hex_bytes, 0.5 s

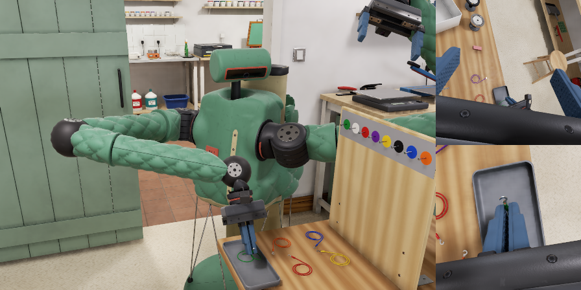R 84 570 807, 18 85 -50, -94 0 -34, 3. L 367 54 809, -31 61 -73, -94 -33 13, 110. Camera 637, 0 33 94, 100 0 0

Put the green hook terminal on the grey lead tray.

7DC7F99DC7B86FC877FF98017FB803800800800000
